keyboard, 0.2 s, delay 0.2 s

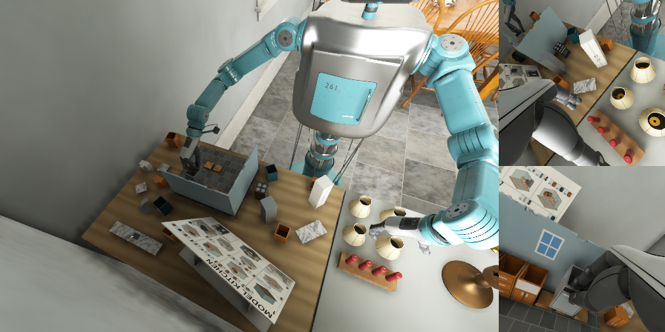R -271 762 521, 8 97 -24, -60 -15 -79, 0, tips 16 39 125, 25 51 126, 6 54 125. L 373 644 174, 29 94 -20, 77 -35 -53, 96, tips 15 12 123, 21 -106 124, 4 -106 125. Base. Camera 917, -5 82 56, 100 6 0

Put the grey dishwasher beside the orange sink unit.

R> d3 f15 s8 i1 l1
